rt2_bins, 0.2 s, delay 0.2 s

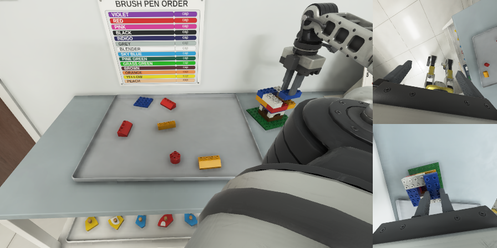R 138 -696 143, 0 0 -100, -82 57 0, 25. L 375 153 387, 0 0 -100, 0 -100 0, 110. Base. Head -53 41. Camera 91 -68 446, 46 -61 -65, -80 -60 0

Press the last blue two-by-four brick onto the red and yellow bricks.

0 128 127 123 128 128 128 203 128 128 128 128 128 128 0 128 128 128 128 128
